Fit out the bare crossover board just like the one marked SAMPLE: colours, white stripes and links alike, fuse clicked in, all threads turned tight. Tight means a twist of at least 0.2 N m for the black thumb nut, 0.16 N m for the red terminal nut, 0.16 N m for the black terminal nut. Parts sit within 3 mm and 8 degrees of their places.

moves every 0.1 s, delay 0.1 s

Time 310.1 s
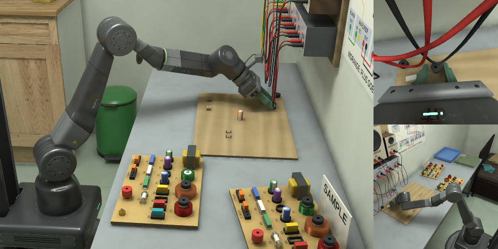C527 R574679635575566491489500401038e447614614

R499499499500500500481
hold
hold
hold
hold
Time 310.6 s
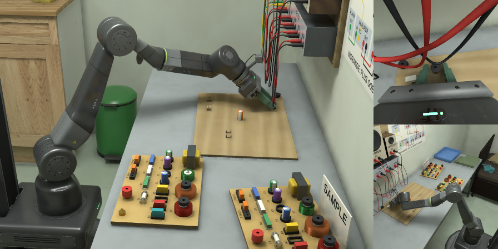C527 R574679634575566491489500401025e447614614

hold
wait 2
R494495500
R489493501
R482492501
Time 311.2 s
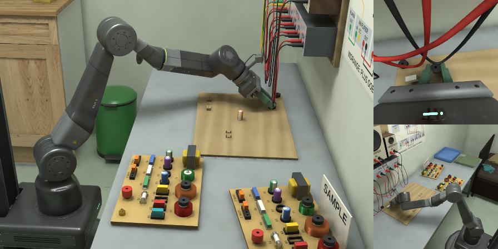C527 R572677635575566491489500401025e445612614

R476494501
R471494501
R468497501
R467500499
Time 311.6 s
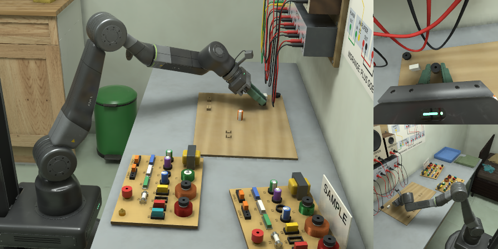C527 R562676636575566491489500401025e436608611

R468502497
R473503497
R479504497
R486505498
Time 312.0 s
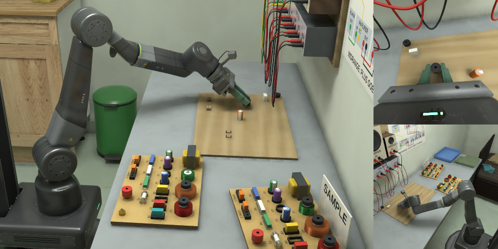C527 R549677635575566491489500401025e427604608

R493505499500501500514
R497504499
hold
hold
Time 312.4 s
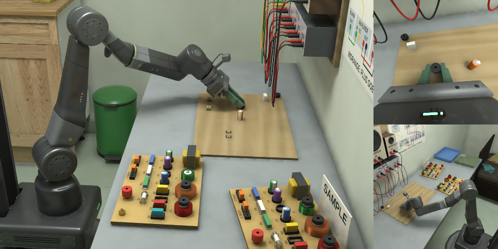C527 R547679634575566491488500401025e427604608

hold
hold
hold
hold
R500498499501499506500
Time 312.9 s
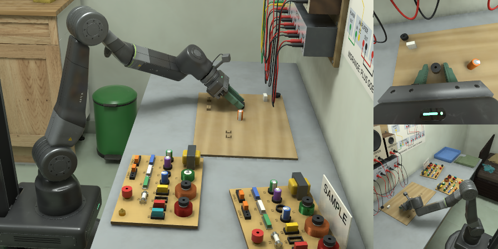C527 R547679634575566491488500401039e427604608

R499496499502498513500
R498495500502498516500
R498496501501497517500
R499496501501495517500
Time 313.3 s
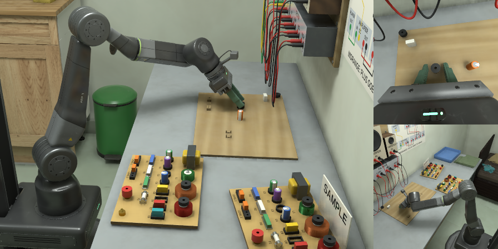C527 R547677635557582495492500400039e429605609

R499496501501493516500
R498497500500492516500
R499497500500492517500
R499497500500492517500
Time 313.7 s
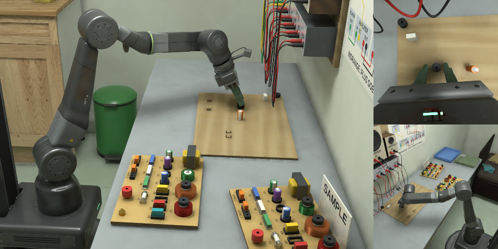C527 R547676635536593501504500400039e436608610

R499496500499492517500
R499495499498491516500
R499496499498491516500
R498496498498492516500
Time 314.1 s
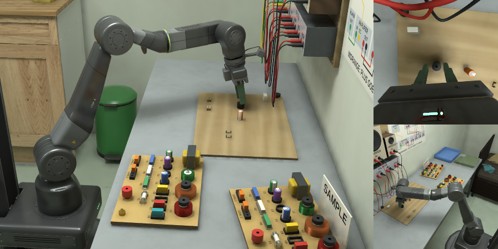C527 R547675635512599502517500401039e448614613

R499496498497492515500
R499497499498495510500
hold
hold
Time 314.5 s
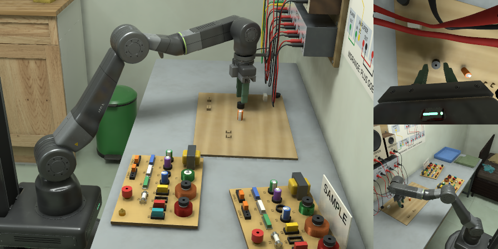C527 R546674635500600500523500403039e456620615

R499499499
R500500499
R499505499
R498510499
R498511499
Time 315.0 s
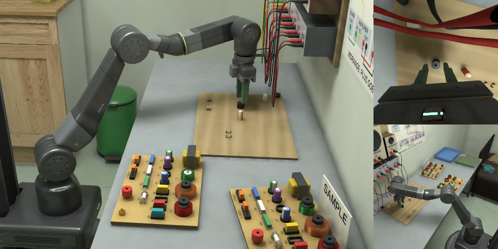C527 R546676635500600500523500403039e456619615

R499509499
R499507499
R499505499
hold
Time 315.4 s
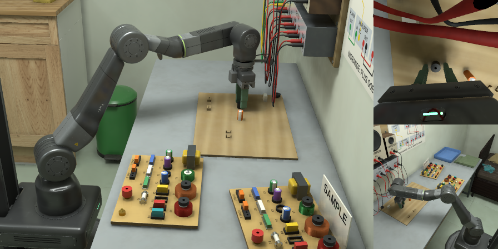C527 R546680634500600500523500403039e456619615

R499500499
R499499500500500500480
hold
hold
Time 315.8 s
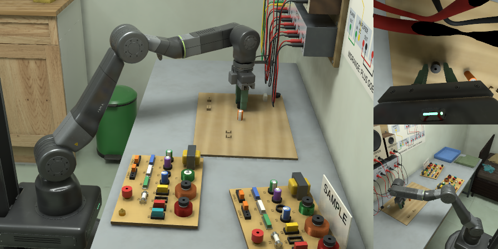C527 R546680635500600500523500403025e456619615

hold
hold
hold
R500492499
R500483499
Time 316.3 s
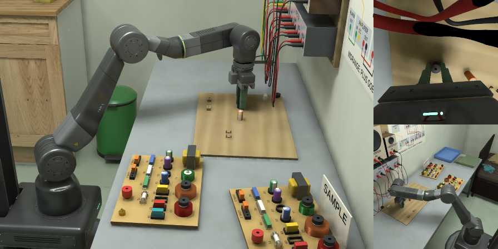C527 R546679635500600500523500403024e456619615

R499474499
R497469496
R489469482500498500500
R480473465500497500500
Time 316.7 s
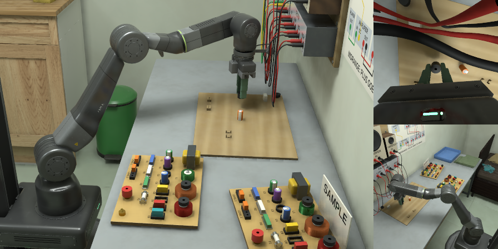C527 R545668632500600500524500403024e454618613

R473482451500495500500
R469493445500493500500
R468499442500492500500
R467499442499492500500
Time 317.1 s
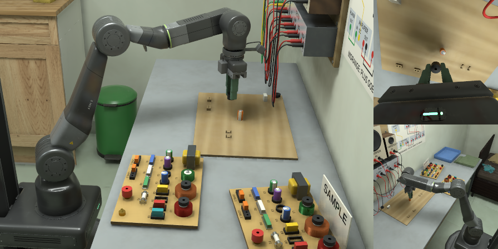C527 R531663606500600501534501406024e440608602

R467499442499492500500
R467499442499492500500
R468499441500492500500
R467499442500492500500
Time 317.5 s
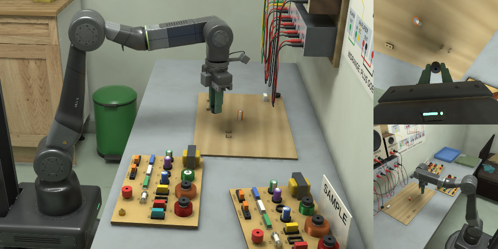C527 R518663584500600501544501410024e426602593

R467499442499492500500
R467499442499492500500
R468499441499492501500
R468499441499492501500
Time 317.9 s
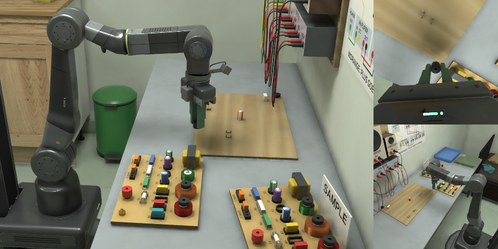C527 R504663560500600501554501416024e416600587

R468499442499492500500
R468499442499492500500
R468499442499492500500
R468499441499492500500
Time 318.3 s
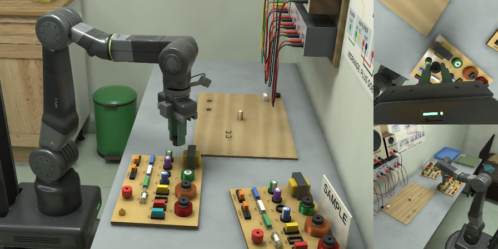C527 R490663535501600501564500423024e412599584

R468499441499492500500
R468499441499492501500
R468500442499492501500
R468500442499492500500
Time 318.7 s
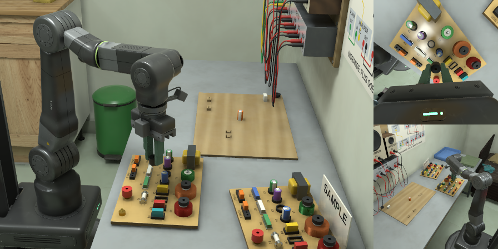C527 R476663510500600501573500432024e413600577

R469501443499492500500
R472505447499493501500
R478514459499495501500
R485521473
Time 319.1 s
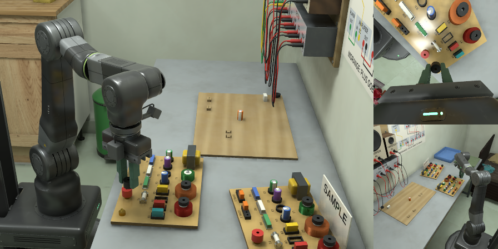C527 R464666488500600501580500439024e416602567

R493523487
R498519496
R500511500
hold
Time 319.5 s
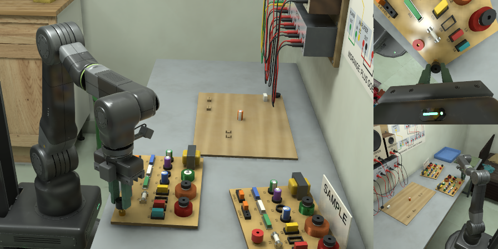C527 R462674485500600500580500440024e417603565

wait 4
R500499502
hold
hold
R500500501
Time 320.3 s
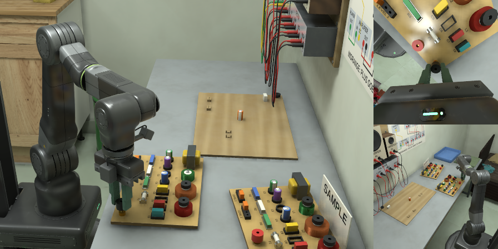C527 R462674485500600500580500440024e417603565

hold
hold
R500500501
R500501501
R500503501
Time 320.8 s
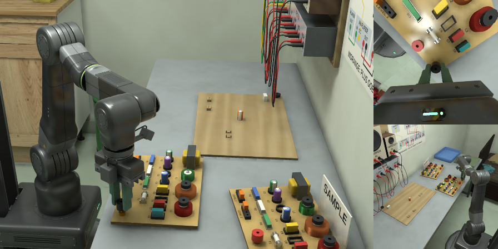C527 R463675485500600500580500440024e417603565

R500504501
R500504501
R500502501
R500502501
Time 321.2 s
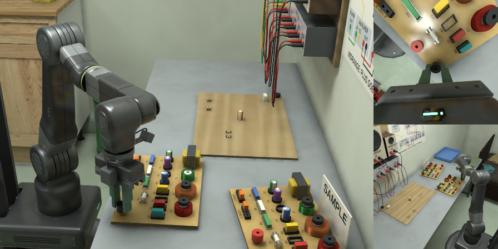C527 R463676485500600500580500440024e417603564

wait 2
R500502501500511500500
R500502501500525500500
R500502501500540500500
R500502501500551500500
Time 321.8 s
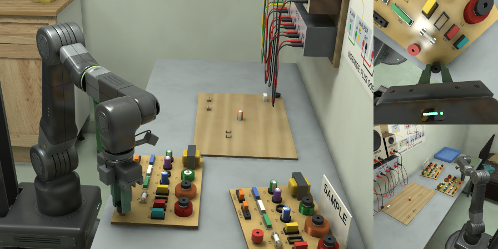C527 R463676485500600500555500417024e417603564

R500502501500557500500
R500502501500558500500
R500502501500558500500
R500502501500558500500
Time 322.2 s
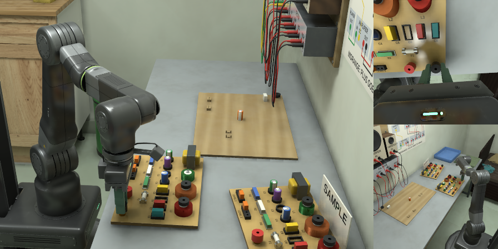C527 R463676485500600500475500403024e417603564

R500502501500558500500
R500502501500558500500
R500502501500558500500
R500502501500558500500
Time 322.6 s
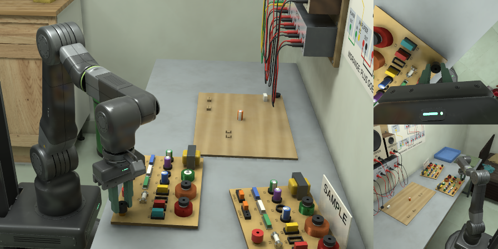C527 R463676485500600500411500455024e417603565

R500502501500558500500
R500502501500558500500
R500502501500558500500
R500502501500558500500
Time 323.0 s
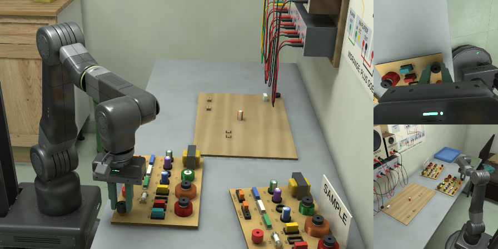C527 R463676485500600500412500547024e417603565

R500502501500558500500
R500502501500558500500
R500502501500558500500
R500502501500558500500
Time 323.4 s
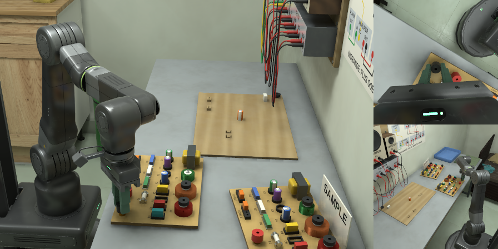C527 R463676485500600500467500594024e417603565

R500502501500558500500
R500502501500556500500
R500502501500546500500
R500502501501534500510
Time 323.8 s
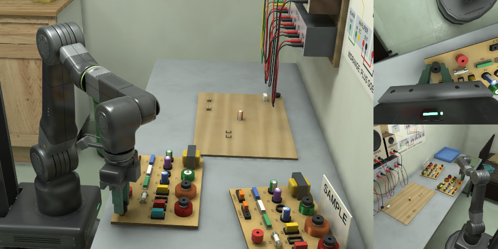C527 R463676485500600500543500590024e417603565

R500502501501519500506
hold
R500502501500501500500
hold
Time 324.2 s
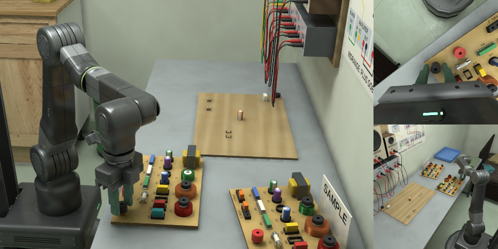C527 R463677485500600501557500582030e417603564

hold
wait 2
R500499501500488500500
R500499501500473500500
R499499501500458500500
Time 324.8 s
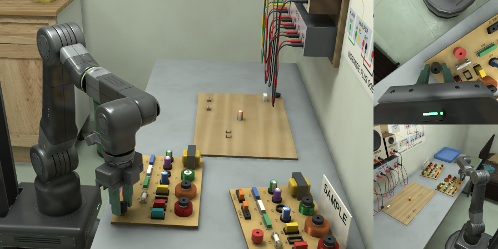C527 R463677485500600500541500591030e417603564

R499499501500447500500
R500499501500442500500
R500499501500440500500
R500499501500440500500
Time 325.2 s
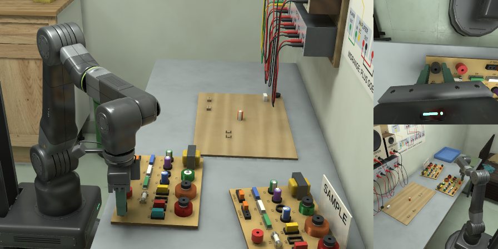C527 R463677485499600500471500596030e417603564

R499499501500440499500
R500500501500441499500
R500500501500441500500
R500499501500440500500
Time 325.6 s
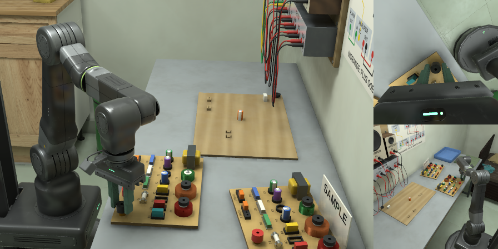C527 R463677485500600500408500538030e417603565

R499499501500440500500
R499499501500440500500
R500499501500440500500
R500499501500441500500
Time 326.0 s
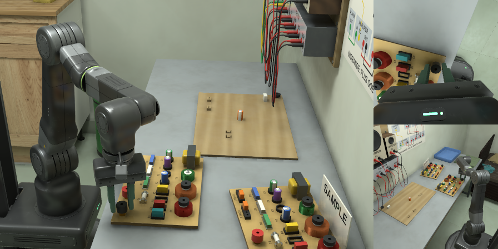C527 R463677485500600500412500452030e417603565

R500500501499441500500
R500500501499440500500
R499499501500440500500
R499499501500440500500
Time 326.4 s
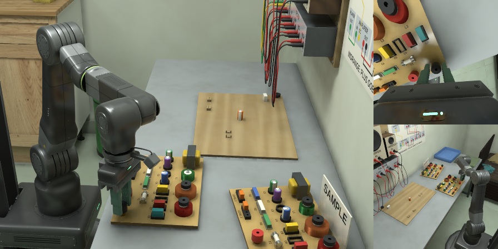C527 R463677485500600500482500402030e417603565

R500499500500440500500
R500499501500440500500
R500499501500441500500
R499499501500441500500
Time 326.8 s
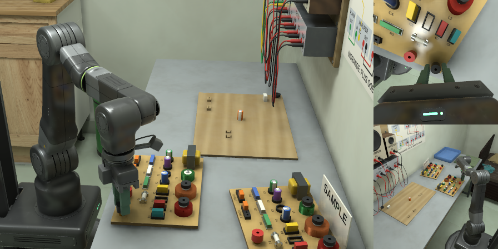C527 R463677485500600501572500431030e417603564

R500499501500440500500
R500499501500440499500
R500499501500442499500
R499499500499453500500
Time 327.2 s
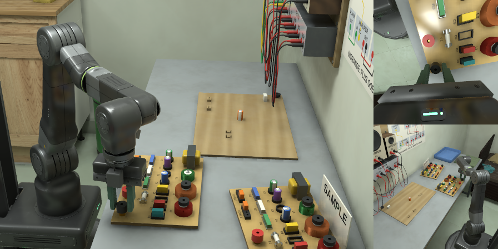C527 R463677485500600501600500501030e417603564

R499499501499466500490
R500499501500481500500
hold
R500500501
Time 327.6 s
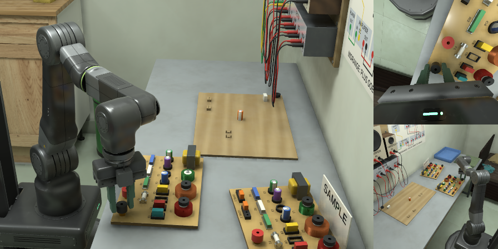C527 R463676485500600501590500543025e417603564

R500500501500503500500
R500500501500513500500
R500500501500525500500
R500500501500541500500
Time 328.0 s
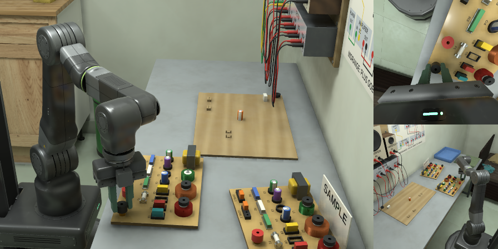C527 R463676485500600501597500525025e417603564

R500500501500553500500
R500500501500559500500
R500500501500560500500
R500500501500560500500
